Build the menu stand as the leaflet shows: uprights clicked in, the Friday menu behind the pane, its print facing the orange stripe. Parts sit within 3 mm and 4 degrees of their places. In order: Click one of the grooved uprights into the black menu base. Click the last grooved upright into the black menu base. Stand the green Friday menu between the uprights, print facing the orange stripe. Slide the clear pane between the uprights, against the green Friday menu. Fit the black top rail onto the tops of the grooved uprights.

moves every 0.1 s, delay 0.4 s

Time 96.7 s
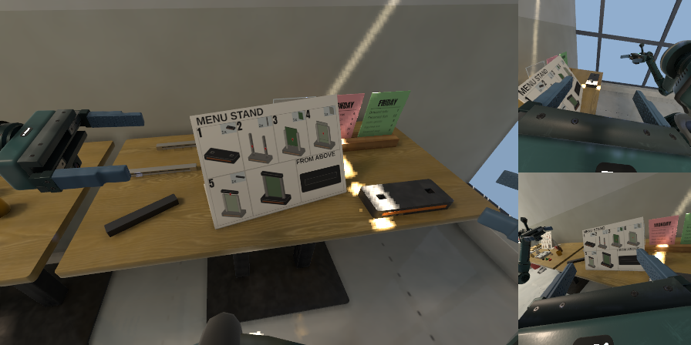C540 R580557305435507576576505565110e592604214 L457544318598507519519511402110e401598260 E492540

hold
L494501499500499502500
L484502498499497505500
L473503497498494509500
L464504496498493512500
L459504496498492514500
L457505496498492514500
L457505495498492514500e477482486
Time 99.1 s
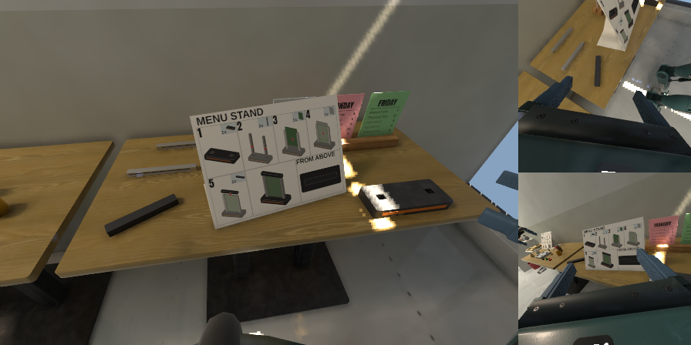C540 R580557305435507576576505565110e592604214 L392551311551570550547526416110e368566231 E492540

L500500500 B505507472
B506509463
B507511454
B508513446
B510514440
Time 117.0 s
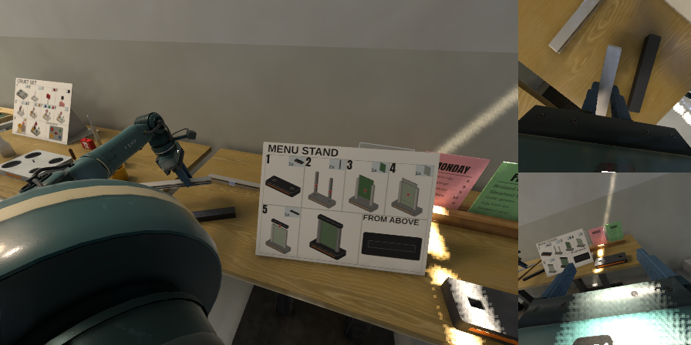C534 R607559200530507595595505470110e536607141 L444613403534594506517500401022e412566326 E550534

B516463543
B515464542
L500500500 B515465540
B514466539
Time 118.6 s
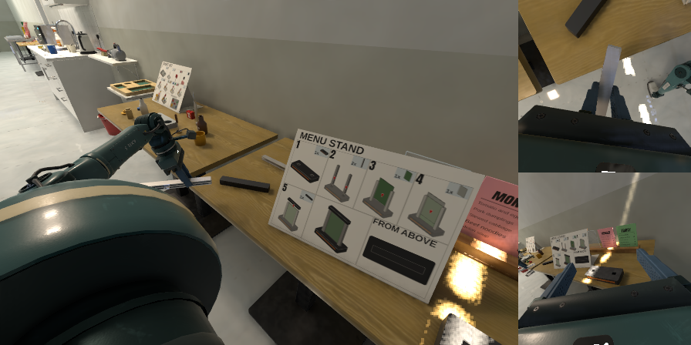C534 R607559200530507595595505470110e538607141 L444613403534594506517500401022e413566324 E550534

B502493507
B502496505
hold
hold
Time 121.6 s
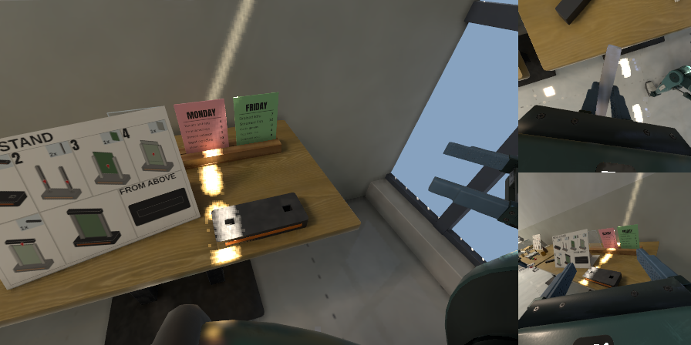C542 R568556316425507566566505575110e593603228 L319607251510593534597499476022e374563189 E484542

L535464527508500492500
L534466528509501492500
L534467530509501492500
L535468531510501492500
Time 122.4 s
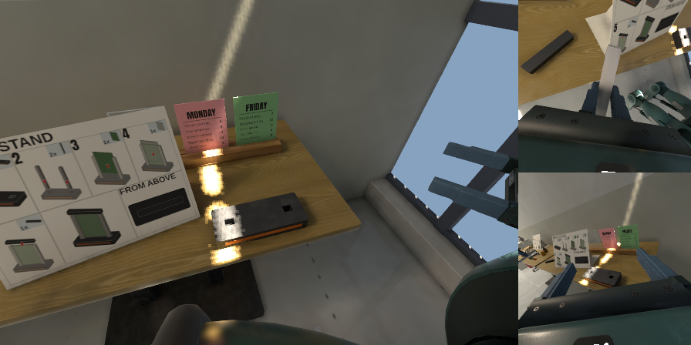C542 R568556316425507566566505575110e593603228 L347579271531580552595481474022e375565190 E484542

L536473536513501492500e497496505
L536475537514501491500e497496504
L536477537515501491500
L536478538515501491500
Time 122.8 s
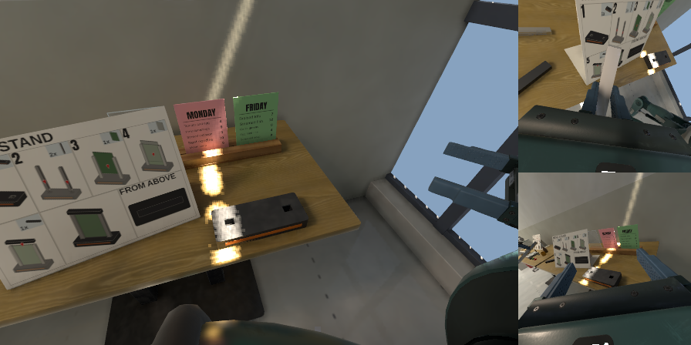C542 R568556316425507566566505575110e593603228 L360567283538568562592476469022e374565193 E484542

L537481538516501491500
L537485538516500491500
L537489537516499491500
L538493536517498491500
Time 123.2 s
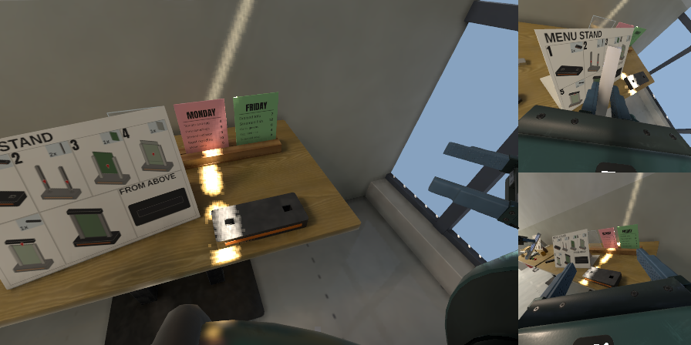C542 R568556316425507566566505575110e593603228 L378555301548547574588471461022e372563195 E484542

L539498535517497492500
L540502533516496492500
L541507529515494493500
L541510525514493494500
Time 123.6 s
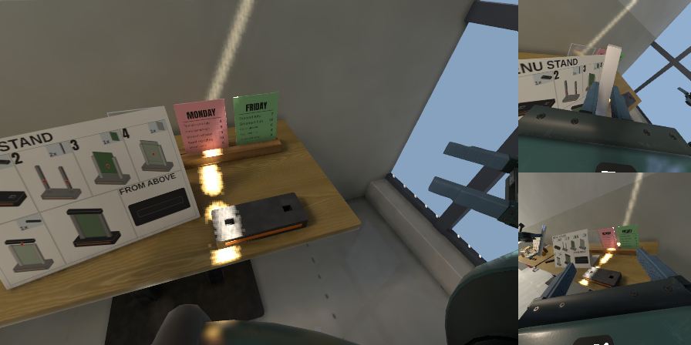C542 R568556316425507566566505575110e593603228 L392550315553526581584469455022e370562200 E484542

L532509517510494497500
L524506510506495499500
L518505506505496500500
L516505505505496499500
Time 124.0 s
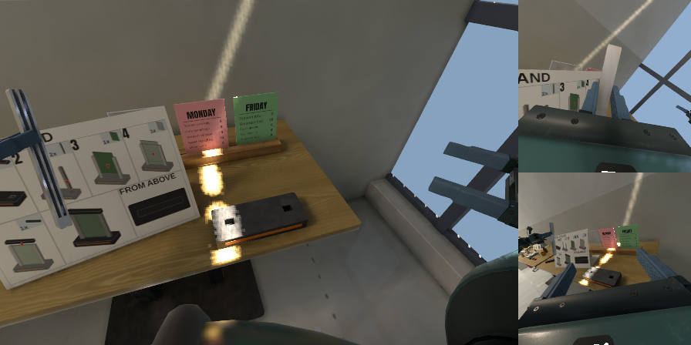C542 R568556316425507566566505575110e593603228 L412551329548497587583470453022e371570209 E484542

L514506505504496499500
L517508506504494500500
L531512508506490501500
L542516509507486502500
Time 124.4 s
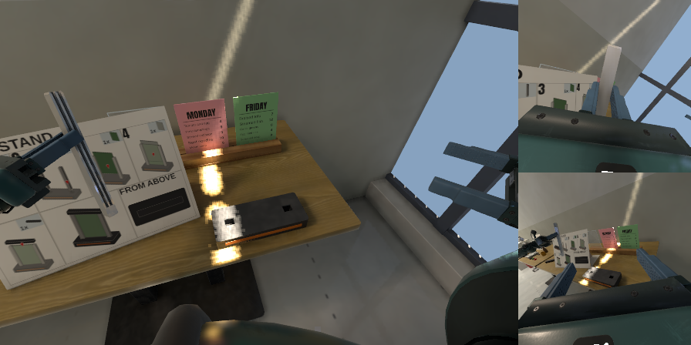C542 R568556316425507566566505575110e593603228 L422554334542487590585472456022e370567215 E484542

L546517507506484503500
L545515505505483504500
L544514503504483505500
L543512502504483505500
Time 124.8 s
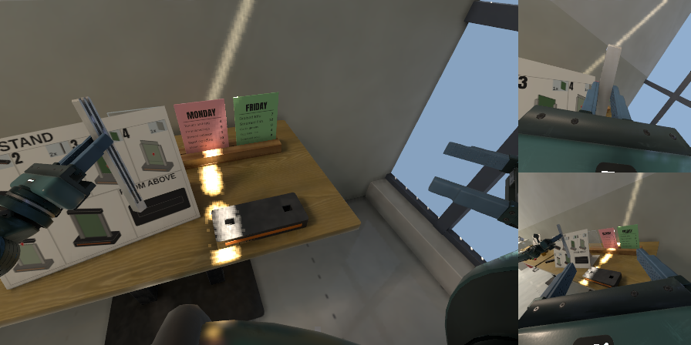C542 R568556316425507566566505575110e593603228 L433558337531479593590475464022e369565224 E484542

L542511500504483506500
L541509500503483506500e554532532
L540508499503483507500
L539507498502484507500
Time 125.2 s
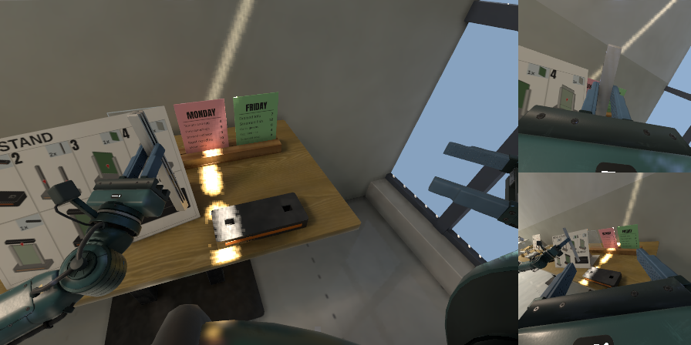C542 R568556316425507566566505575110e593603228 L452564339509474596597482486022e382582243 E484542

L537508497501485507500
L532510497501487506500
L522515498501491504500
L511516499501496502500
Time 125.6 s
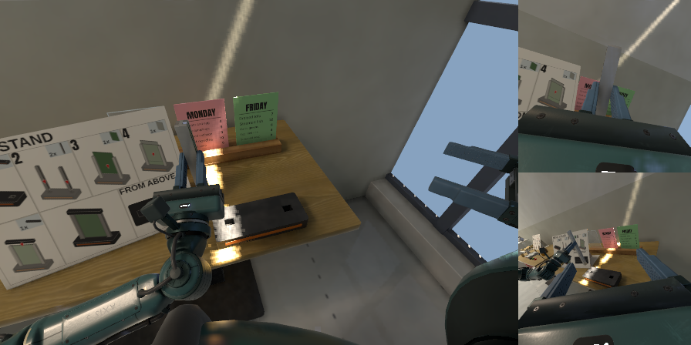C542 R568556316425507566566505575110e593603228 L467568339489470595599491508022e405597256 E484542

L503510500
L501503500
hold
hold
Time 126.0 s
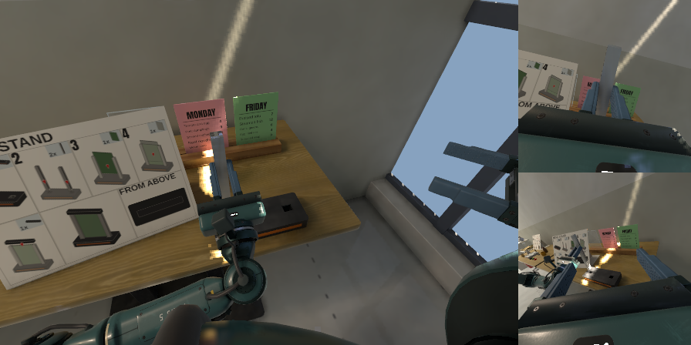C542 R568556316425507566566505575110e593603228 L481574338474467590596499528022e425603261 E484542

L499500500
L499502500
L499505499
L499506499
L498506499
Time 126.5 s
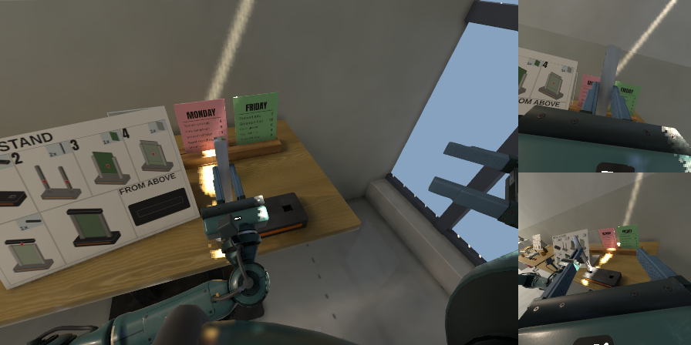C542 R568556316425507566566505575110e593603228 L481575338474466590596499528022e427604261 E484542

L498505500
L499505500
L500505500
L500506500
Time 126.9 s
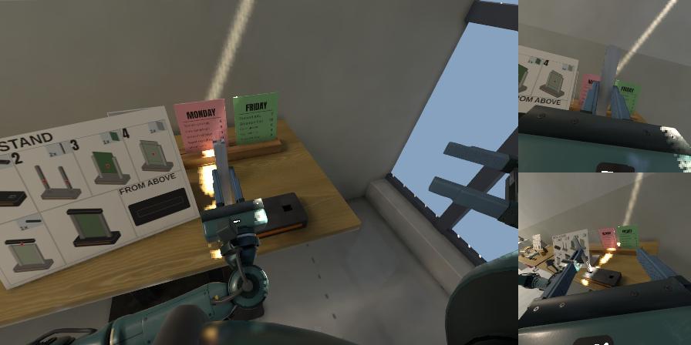C542 R568556316425507566566505575110e593603228 L481577337474466590596499528022e426604260 E484542

L500506500
L500505500
L500506500
L500506500e500499502
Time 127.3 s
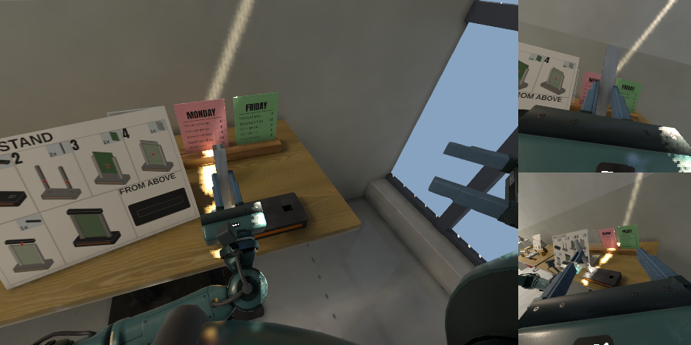C542 R568556316425507566566505575110e593603228 L481580337474466590596499528022e426604259 E484542

L500506500
L500505500
L500505500
L500506500
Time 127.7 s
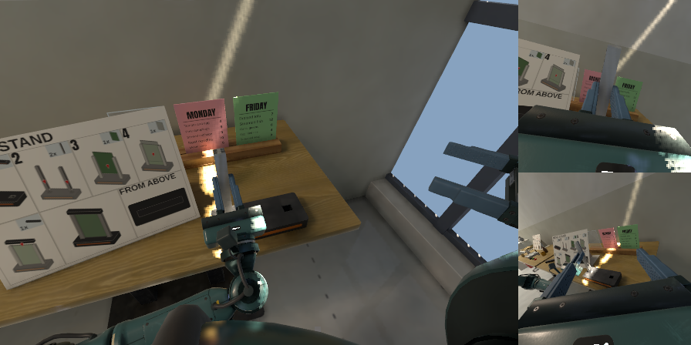C542 R568556316425507566566505575110e593603228 L481582337474466590596499528022e426605258 E484542

L500506500
L500506500
hold
L500506499
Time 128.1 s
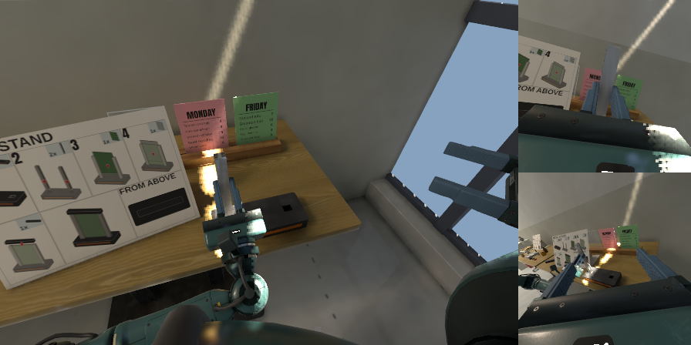C542 R568556316425507566566505575110e593603228 L481585337473466590596499528022e426605259 E484542

hold
hold
L500503499
L500500499
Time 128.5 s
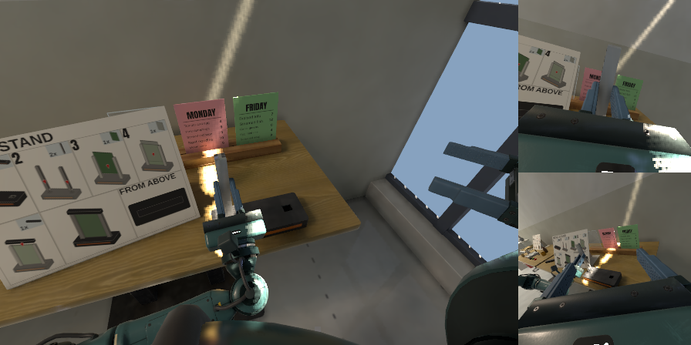C542 R568556316425506566566505575110e593603228 L481585338474465590596499528022e426605259 E484542

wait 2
L500499499
hold
L500498499
hold
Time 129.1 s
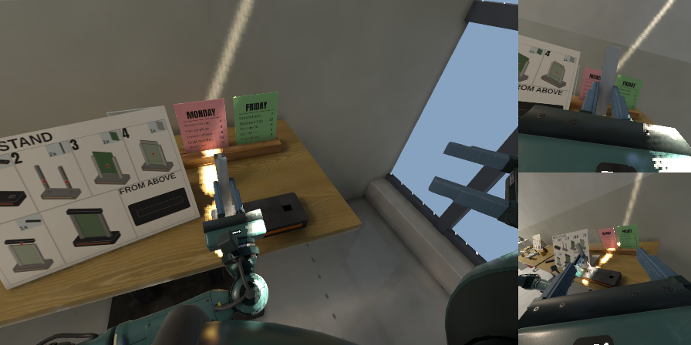C542 R568556316425507566566505575110e593603228 L481585337474466590596499528022e426605258 E484542

hold
L500500500
hold
hold
hold
L500500500500500500528
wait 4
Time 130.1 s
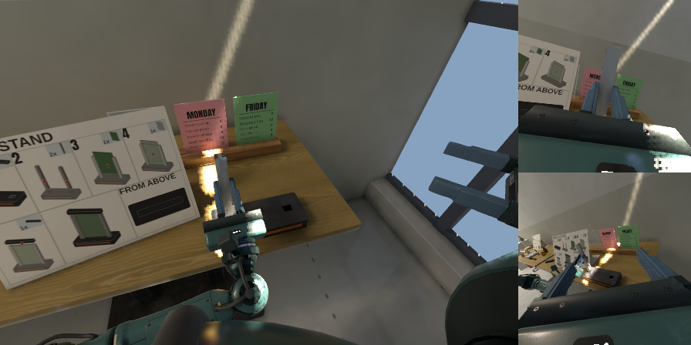C542 R568556316425507566566505575110e593603228 L481585337474466590596499528022e426605258 E484542

hold
L501499495
L505499483
L503499473
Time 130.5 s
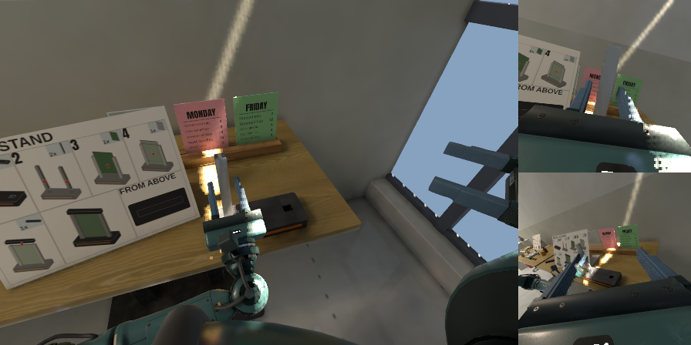C542 R568556316425507566566505575110e593603228 L481585337474466590596499528049e426605258 E484542

L491499472498499499500
L474499481496499498500
L458498495494499498500e464494488
L449498506493499498500e457487490
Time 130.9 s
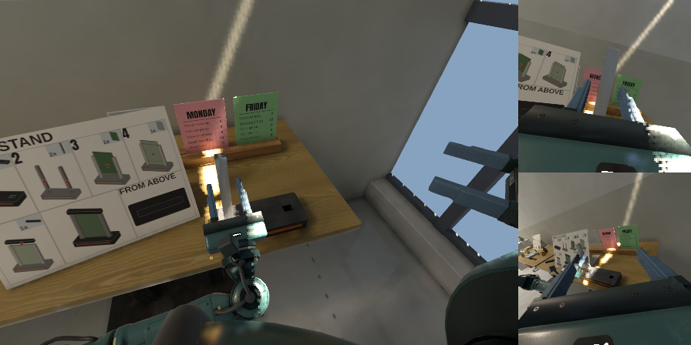C542 R568556316425507566566505575110e593603228 L482585334474466590596499528050e426606257 E484542

L445498511493499497500
L445498512492498496500
L445498512490498496500
L445498512489498496500
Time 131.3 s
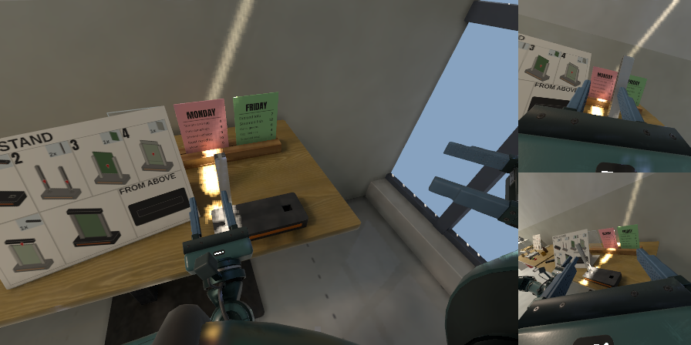C542 R568556316425506566566505575110e593603228 L474584326472471592596499528050e416606251 E484542

L445497511488498495500e462472487
L445497510487498494500
L445496508485498494500
L447495504484498494500
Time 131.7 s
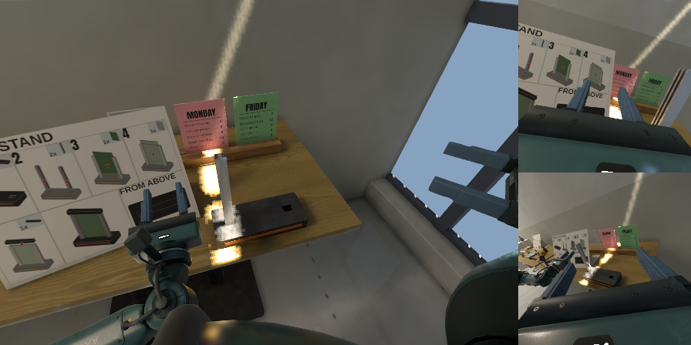C542 R568556316425506566566505575110e593603228 L448583331470486594595498531050e399599245 E484542

L451492498483498493500
L455491493482497492500
L458488487482497492500
L460486481482498493500
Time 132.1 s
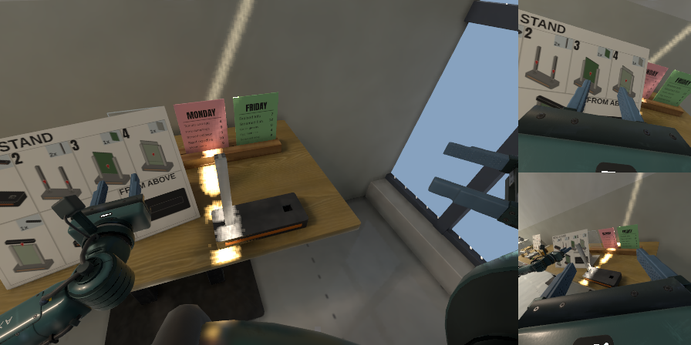C542 R568556316425506566566505575110e593603228 L428583336467503594594497533050e383586239 E484542

L462484475482498493500
L465482470482498492500
L467479465482498492500
L469476462482497493500
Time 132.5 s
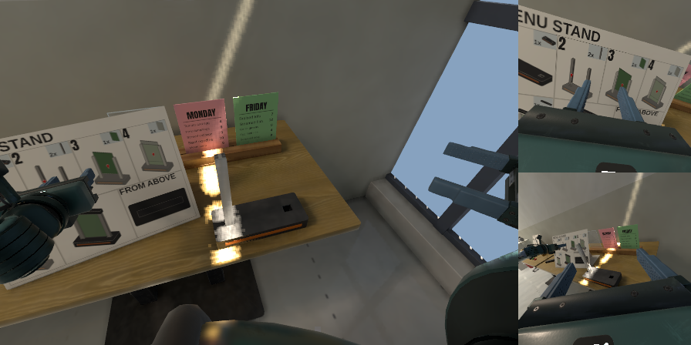C542 R568556316425506566566505575110e593603228 L405578333466533588593496537050e372570231 E484542

L471475461483497493500
L475474460483498493500
L480472459483498493500
L487472462484498493500
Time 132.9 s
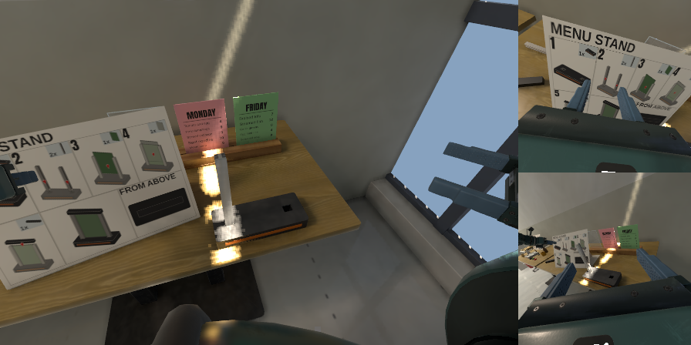C542 R568556316425506566566505575110e593603228 L389570321469558575591497541050e366553218 E484542

L493478470487499494500
L496486480491499496500
L498494491495499498500
hold
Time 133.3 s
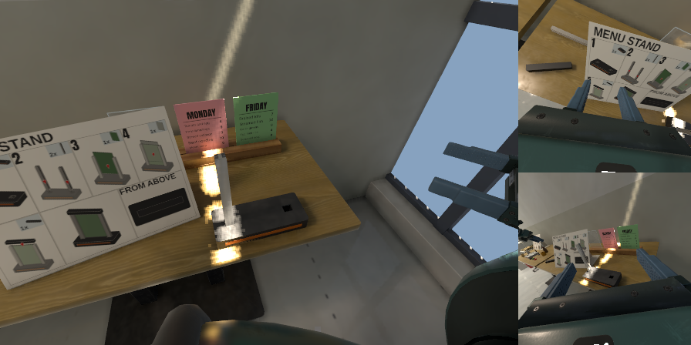C542 R568556316425506566566505575110e593603228 L378558304472577557590499544050e366542207 E484542

hold
hold
hold
hold
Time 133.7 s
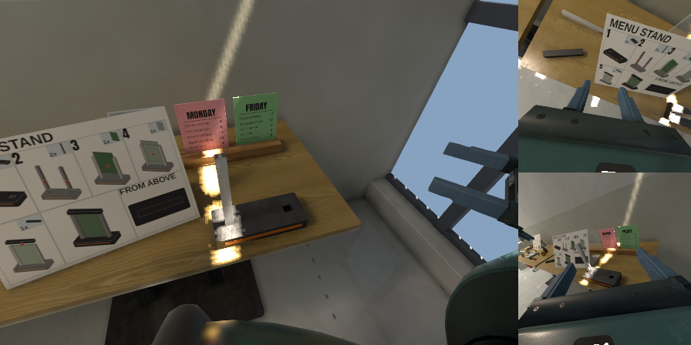C542 R568556316425506566566505575110e593603228 L376551294477586546589500545050e366541208 E484542

L500501501
hold
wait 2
B502501500
B509505500
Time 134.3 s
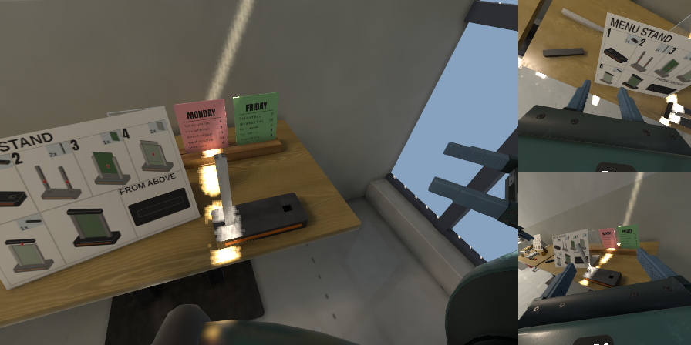C542 R568556316425507566566505575110e593603228 L376551295477586546589500545050e366541208 E484542

B521512500
B534519499
B544525499
B550529499
B553530500
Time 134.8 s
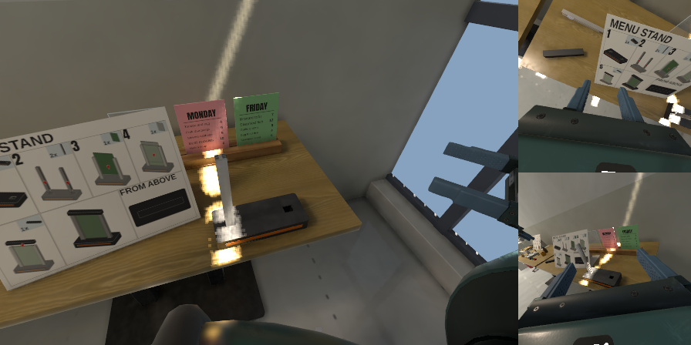C542 R568556316425506566566505575110e592604228 L376551295476586546589500546050e365541209 E484542

B552529500
B548527500
B540523499
B530517499
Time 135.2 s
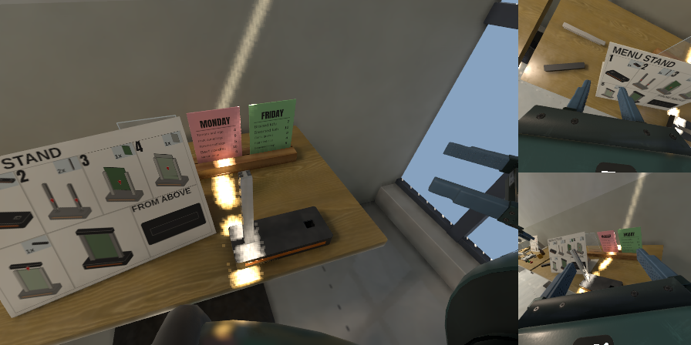C542 R568556316425506566566505575110e593603228 L376551295476586546589500546050e365541208 E484542

B518510500
hold
hold
B500500500
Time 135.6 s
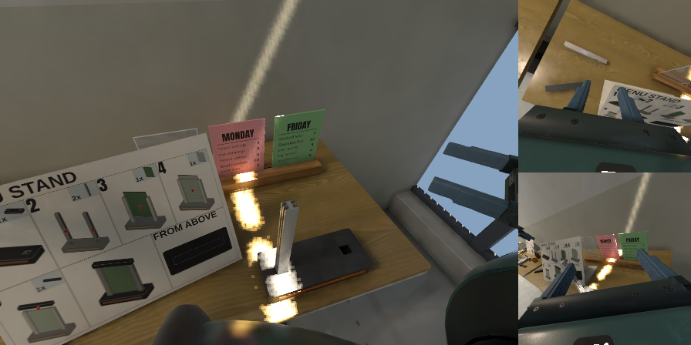C542 R568556316425507566566505575110e591603229 L376552295477586546589500546050e364541210 E484542

E510499
E533498
E566495
E599492
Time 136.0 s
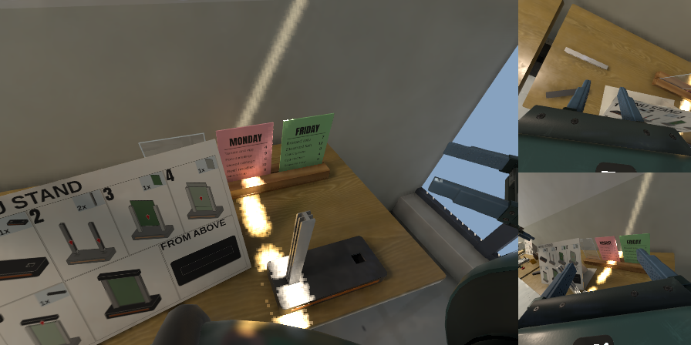C542 R568556316425507566566505575110e593603228 L376552295477586546589500545050e366541209 E484542

E627490
E643488
E647488
E638488
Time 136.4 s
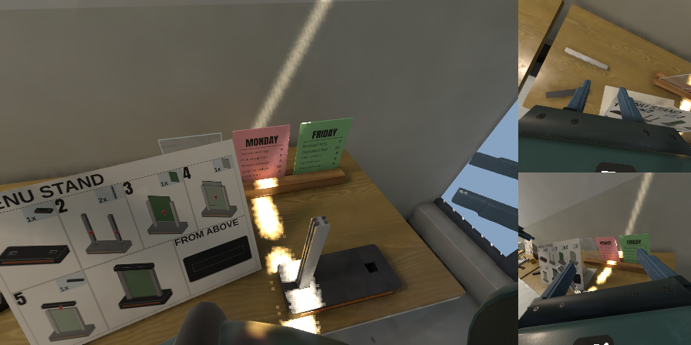C541 R577556308433506574574505567110e592604217 L384552308482586548594500535050e364541224 E491541

E618490
E587493
E551496
hold
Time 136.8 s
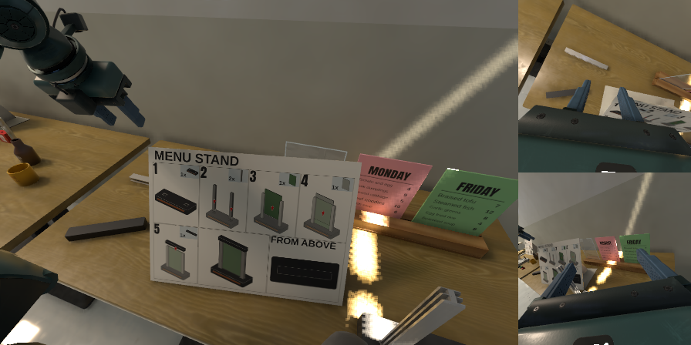C539 R608557253484507598599505516110e571605168 L446553357511586550598500479050e383542297 E523539

hold
hold
hold
hold
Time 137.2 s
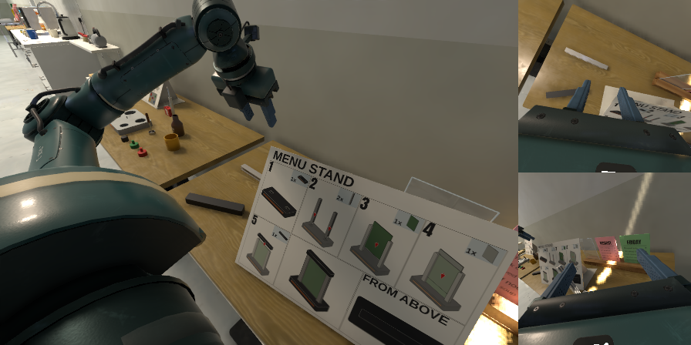C537 R608558205526507596596505473110e539605143 L504554367531586541580500440050e422543339 E548537

hold
L502503507498496499500
L504507516496492498500
L506512523494488497500
L507514527493485496500
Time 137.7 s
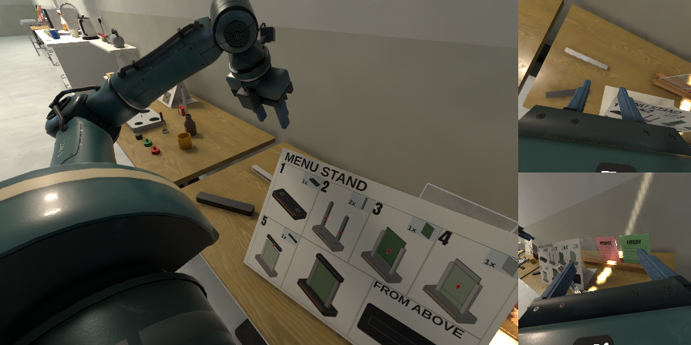C537 R607558201529507595595505471110e537605142 L508554367532586540578500438050e425543341 E550537

L507516529493483496500
L507517530493483496500
L506519529493483497500
L505521528493482498500
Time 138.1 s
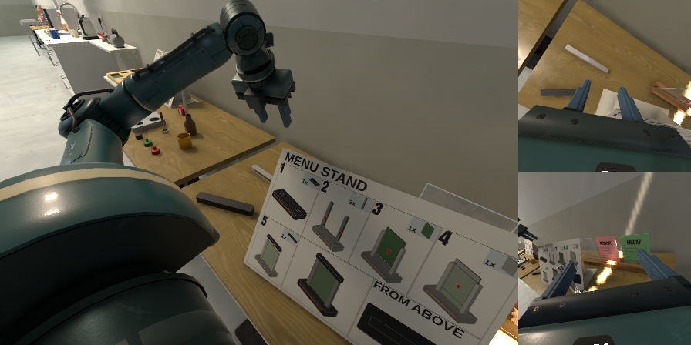C537 R607558201529507595595505471110e537605142 L510557375530588538586493449050e428545343 E550537

L504524527494482499500
L503526527495482500500
L501527525495482500500
L500527524495482501500
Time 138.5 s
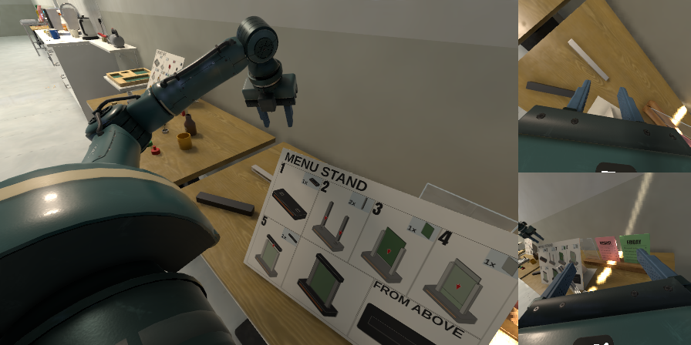C537 R607558201529507595595505471110e537605142 L513565387525590535595484474050e436549346 E550537

L500529523496482502500
L499529521497482503500
L497530519497482503500
L495530518498482504500
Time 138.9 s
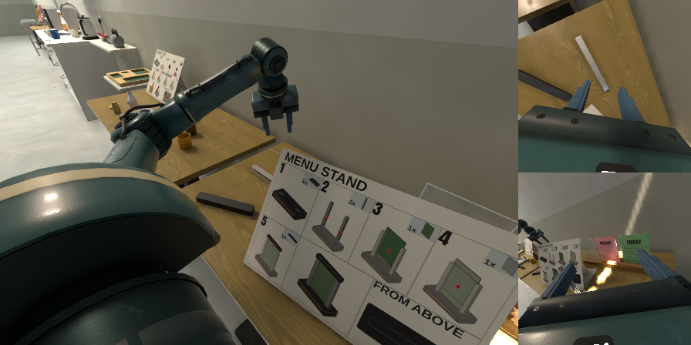C537 R607558201529507595595505471110e537605142 L514576398516593532598483502050e444554348 E550537

L494531517499482505500
L493530516500482506500
L491529514500483506500
L490530513501483506500
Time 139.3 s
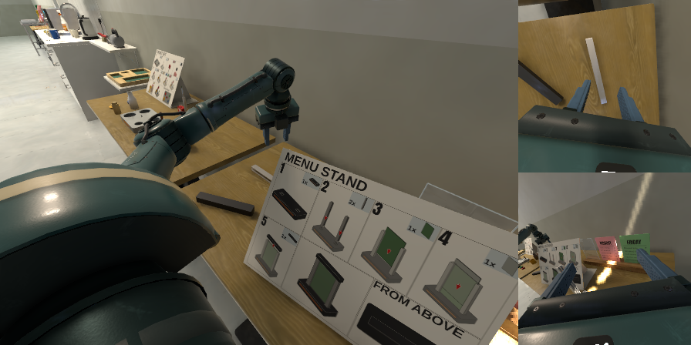C537 R607558201529507595595505471110e537605142 L514589408503596529595488529050e452558350 E550537

L489536511501485506500
L490540510501488505500
L493536507501493503500
L496527505
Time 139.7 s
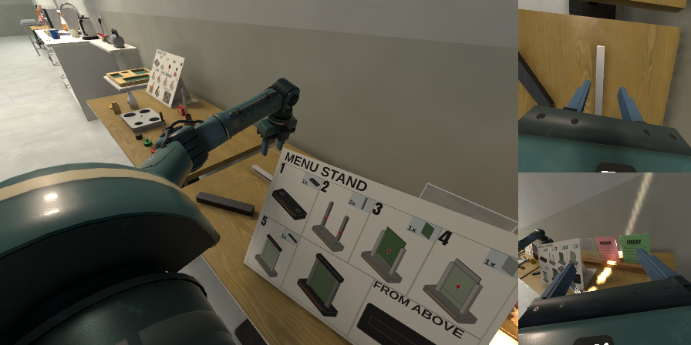C537 R607558201529507595595505471110e537605142 L510602414488595527585496553050e461561350 E550537

L498515502
L499505501
hold
hold
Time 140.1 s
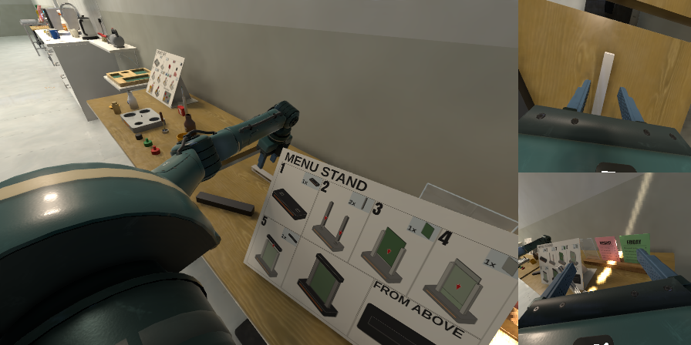C537 R607558201529507595595505471110e537605142 L507616418478594525576500565050e468565349 E550537

hold
hold
hold
L500499499
hold
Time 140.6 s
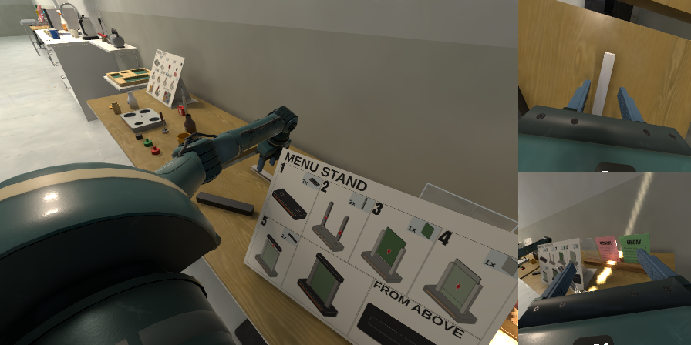C537 R607558201529507595595505471110e537605142 L506620419478594526576500565050e468567349 E550537

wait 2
L506505492
L512510484
L513515483
L509518488500501500500
L504518494
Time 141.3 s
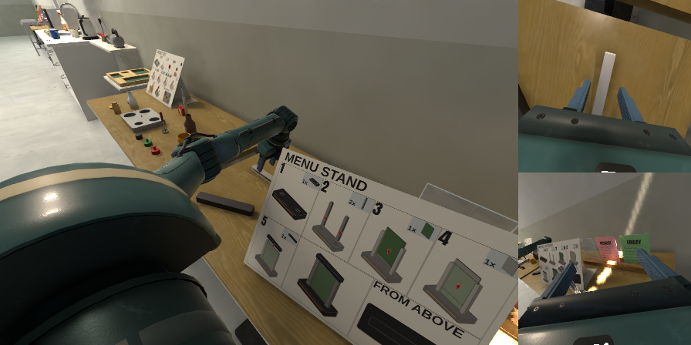C537 R607558201529507595595505471110e537605142 L506619418478594526576500565050e468567349 E550537

L500514499
L499508500
L500503500
hold
